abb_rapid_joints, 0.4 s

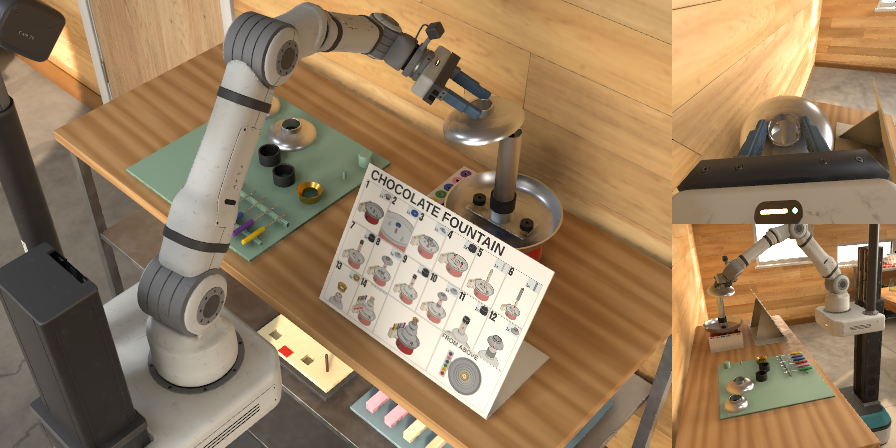R joints -11 34 87 -71 68 -66, 715 -72 355, 33 -83 -45, -93 -37 0, 49. Torso joints 532. Base. Camera -453 -906 1384, 50 53 -68, 71 -71 -3
MoveAbsJ [-11.0,33.7,87.0,-70.8,67.8,-65.6], vmax, fine, tool0;
g_MoveTo 49.3;
Set_torso [531.6];
Set_base [0.0,0.0,0.0];

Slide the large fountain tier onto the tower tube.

MoveAbsJ [-6.2,35.1,85.5,-73.0,63.8,-67.1], vmax, fine, tool0;
g_MoveTo 39.4;
